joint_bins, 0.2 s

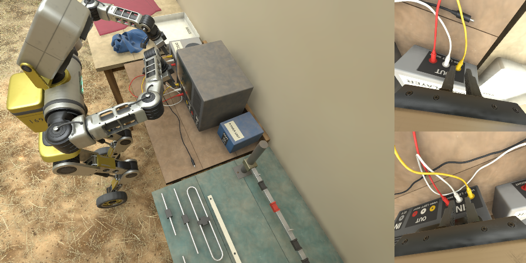R joints 95 -4 -96 78 -109 83 -92, 494 94 887, 42 -2 -91, 6 100 0, 22. L joints 91 66 -92 103 -107 73 -131, 514 345 886, 40 6 -91, -17 99 0, 22. Torso joints 326. Base. Camera 315 -667 1732, 22 46 -86, 95 -31 7

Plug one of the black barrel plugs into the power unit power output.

130 146 126 149 128 138 156 52 128 125 128 136 119 141 167 52 128 128 128 128
